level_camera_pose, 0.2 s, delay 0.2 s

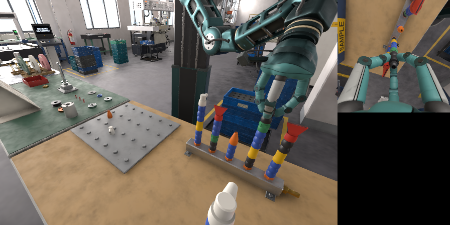R 250 193 323, -1 100 0, 67 1 74, 16, tips 0 -16 152, 14 8 152, -14 8 151. Base. Camera 438, 0 52 85, 100 1 0
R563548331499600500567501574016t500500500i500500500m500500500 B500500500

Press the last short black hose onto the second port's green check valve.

R562550331499600500567501574013t500525485i470482477m529483478
